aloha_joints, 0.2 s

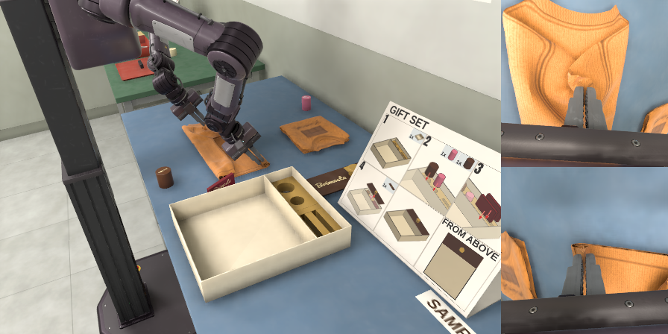R joints 63 42 -128 105 -6 -55 32, 402 -164 29, 53 -1 -85, -85 1 -53, 3. L joints 66 42 -141 117 9 -64 26, 322 156 51, 52 0 -85, 85 -1 52, 3. Torso joints 900. Base. Camera 3 -1191 706, 28 79 -54, 92 -39 -9
[1.153, 0.729, -2.457, 2.038, 0.162, -1.122, 0.457, 0.03, 1.099, 0.736, -2.227, 1.829, -0.098, -0.957, 0.560, 0.03, 0.900, 0.000, 0.000, 0.000]

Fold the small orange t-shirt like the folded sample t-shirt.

[1.147, 0.736, -2.445, 2.038, 0.147, -1.117, 0.460, 0.00, 1.096, 0.741, -2.214, 1.828, -0.118, -0.949, 0.567, 0.00, 0.900, 0.000, 0.000, 0.000]
